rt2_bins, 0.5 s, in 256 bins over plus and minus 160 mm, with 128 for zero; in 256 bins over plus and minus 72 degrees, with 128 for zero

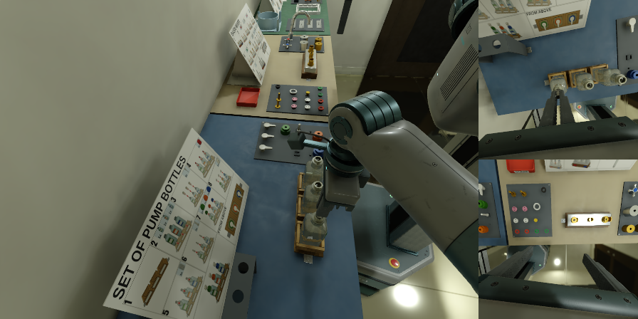R 440 -381 277, 0 0 -100, 0 -100 0, 128. L 381 462 187, 0 0 -100, 13 -99 0, 7. Base. Camera 442 742 662, 28 -58 -77, -93 -36 -7

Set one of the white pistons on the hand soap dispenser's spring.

0 128 128 128 128 128 128 0 128 128 122 128 128 128 254 128 128 128
